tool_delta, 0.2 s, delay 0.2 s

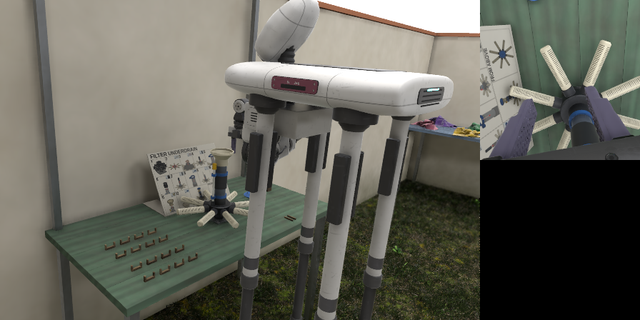R 24 457 1702, 0 100 -1, 81 0 -58, 54. Base. Camera 744, 2 28 96, 100 -6 0

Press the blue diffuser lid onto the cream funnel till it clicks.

R596488582500501544489 B500500500
